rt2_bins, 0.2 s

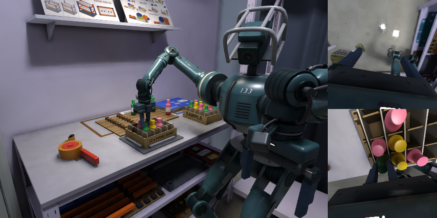R 407 -313 123, -1 0 -100, -97 -25 1, 24. L 426 406 239, 0 0 -100, 0 -100 0, 110. Base. Camera 774 610 512, -44 -85 -29, -89 46 0

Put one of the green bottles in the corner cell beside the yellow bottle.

0 128 128 128 128 128 128 174 128 128 128 128 128 128 0 128 128 128
